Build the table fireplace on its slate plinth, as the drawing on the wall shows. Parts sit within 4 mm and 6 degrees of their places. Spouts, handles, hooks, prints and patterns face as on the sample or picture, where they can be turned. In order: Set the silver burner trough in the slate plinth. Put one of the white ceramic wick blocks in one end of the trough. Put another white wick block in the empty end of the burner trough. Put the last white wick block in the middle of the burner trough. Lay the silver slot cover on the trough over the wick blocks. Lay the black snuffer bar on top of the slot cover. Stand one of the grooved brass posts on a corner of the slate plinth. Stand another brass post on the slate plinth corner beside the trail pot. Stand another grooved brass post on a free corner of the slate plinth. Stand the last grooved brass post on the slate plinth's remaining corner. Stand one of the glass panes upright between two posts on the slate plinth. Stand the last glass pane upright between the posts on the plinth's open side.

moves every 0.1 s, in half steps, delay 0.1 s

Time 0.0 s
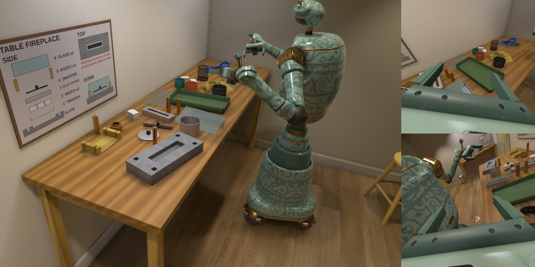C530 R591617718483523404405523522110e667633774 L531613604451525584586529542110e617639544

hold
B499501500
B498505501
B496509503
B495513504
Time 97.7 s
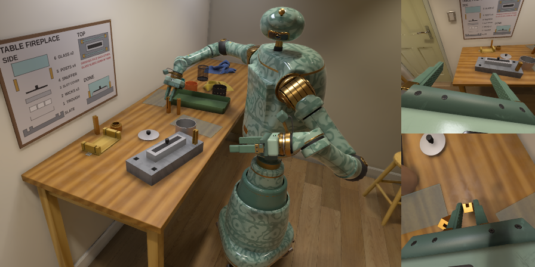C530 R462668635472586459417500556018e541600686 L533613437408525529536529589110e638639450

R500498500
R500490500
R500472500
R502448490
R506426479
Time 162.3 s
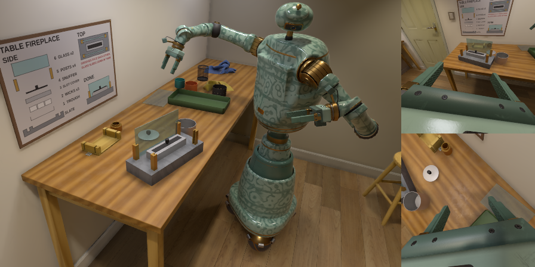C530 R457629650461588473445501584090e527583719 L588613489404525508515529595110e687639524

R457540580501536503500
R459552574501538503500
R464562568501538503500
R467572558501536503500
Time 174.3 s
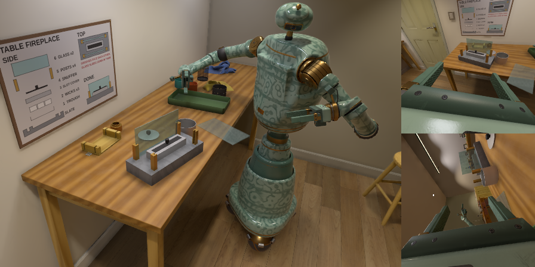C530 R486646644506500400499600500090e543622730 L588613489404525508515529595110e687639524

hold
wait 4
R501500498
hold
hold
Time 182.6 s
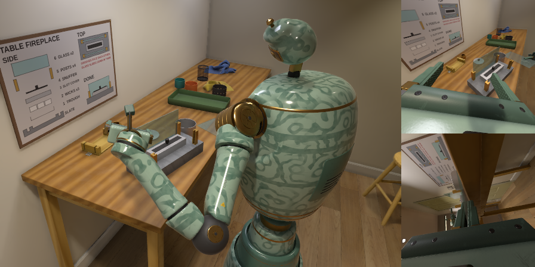C530 R552688589406500465499600501004e646646566 L449613453476525594594529516110e515639372

hold
R502488501507500494500
R503470503517500483500
R507460505524500477500
R507458505526500478500
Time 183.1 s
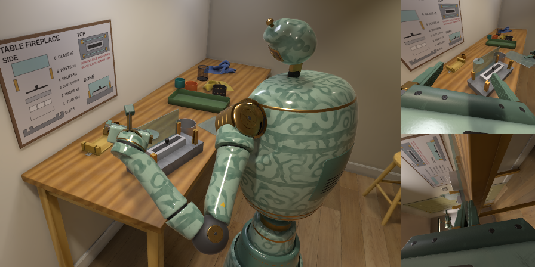C530 R553683589407515466512599511004e653639569 L449613454476525594594529516110e515639372

R505458504526498478500e535436526
R504460501526498478500e527434525
R500462500526498478500
R499460497526498478500
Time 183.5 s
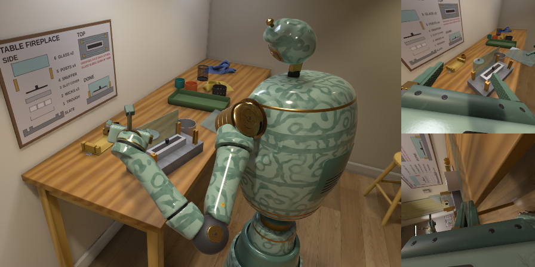C530 R553675590413540471531590530004e660624575 L449613454476525594594529516110e515639372

R494460498527498478500
R490460498527500480500
R484458498525500479500
R477456500526498478500
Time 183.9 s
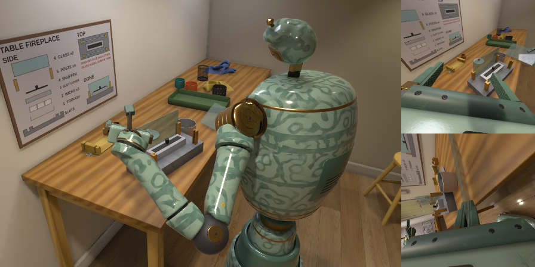C530 R551667589423561481547574547004e659612579 L449613454476525594594529516110e515639372

R472458500526498478500
R468458501526500478500
R466456500526500478500
R463454501526500478500
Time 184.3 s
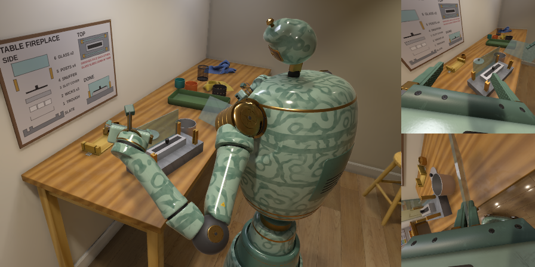C530 R544658590437578494560553560004e650605585 L449613454476525594594529516110e515639372

R461456500527500478500
R457456501528500476500
R455454500526500476500
R452452501526498478500
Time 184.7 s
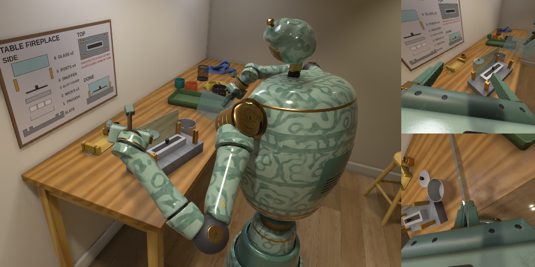C530 R537650590452587509568530567004e638600588 L449613454476525594594529516110e515639372

R451452501526498478500
R451452501526500476500e398434492
R462462499522500482500
R481480499511498493500
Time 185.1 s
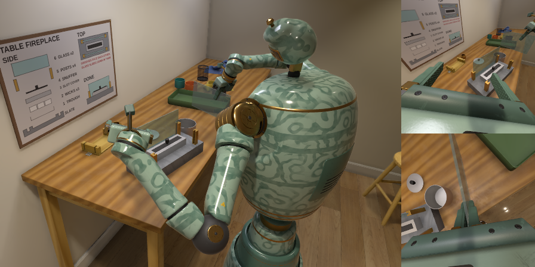C530 R525640590470591528571502570004e613585588 L449613453476525594594529516110e515639371

R498494499
hold
R501496498502500501500
hold
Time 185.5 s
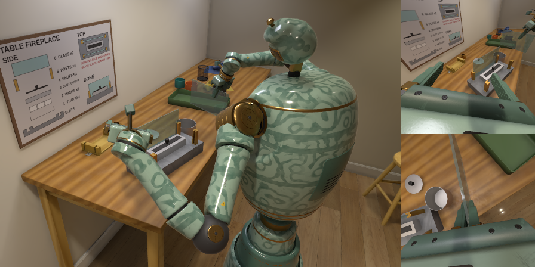C530 R525640590470591528571501571004e612585588 L449613454476525594594529516110e515639371

hold
R500478500500492500500
R499456497500482500500
R494436493502476501500
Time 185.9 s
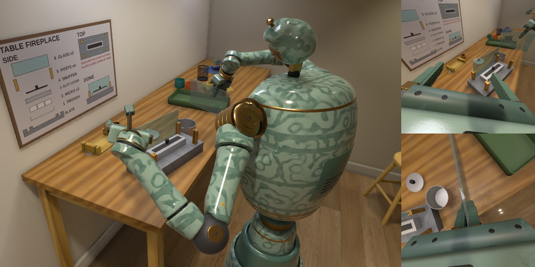C530 R524637590470592527567500574004e612584588 L449613454476525594594529516110e515639371

R490422488502470501500
R484416481502466501500
R478420474501464503500
R468428465501464503500
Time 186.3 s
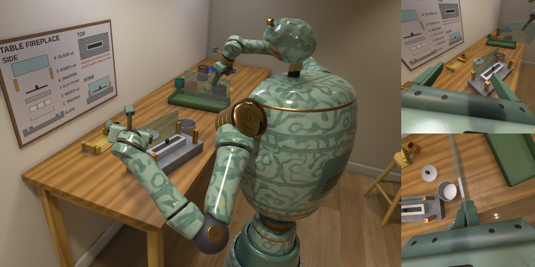C530 R522620587465592519547500588004e613577587 L449613454476525594594529516110e515639372

R459438455502464501500
R448456444502464501500
R444474438501466503500
R443488436501466503500
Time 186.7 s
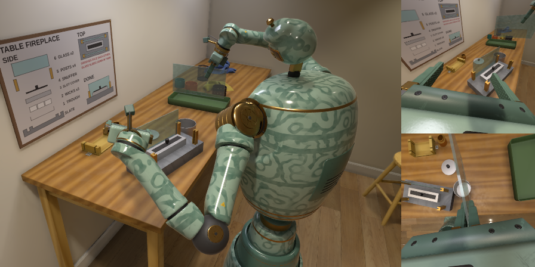C530 R510609574461592507517500599004e602570582 L449613453476525594594529516110e515639371

R446496433501464503500
R451498426499464502500
R456496424499466502500
R463496422501466503500
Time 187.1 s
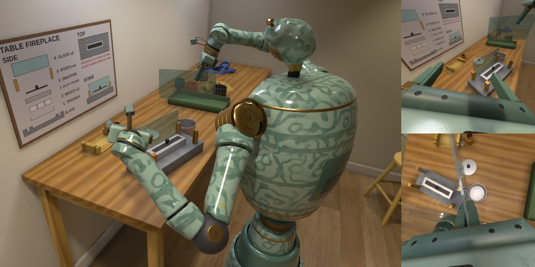C530 R500609560460592497493500600004e593571579 L449613454476525594594529516110e515639371

R469498418501464503500
R474498415499464502500
R479498415499464502500
R485500415499464502500
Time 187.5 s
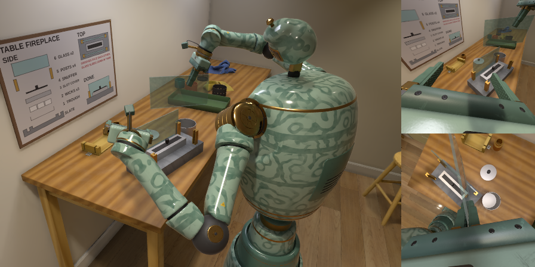C530 R493609542462592486465500594004e582571573 L449613453476525594594529516110e515639371

R489504415500464500500
R491518415500464500500
R493534423499466502500
R495550440499466502500
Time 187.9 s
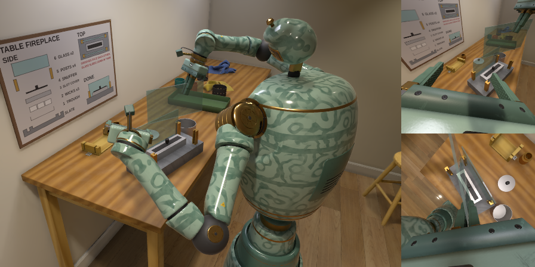C530 R490614521468592476438500578004e572574565 L449613453476525594594529516110e515639371

R499562457499466502500
R501562475497470501500
R502554488498476499500
R501542496500486500500
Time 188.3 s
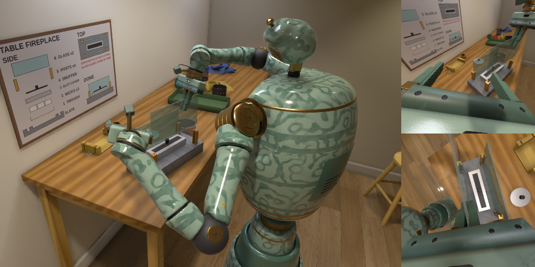C530 R489626515474591469423500564004e569581564 L449613453476525594594529516110e515639371

R503530499
R502514501
hold
hold
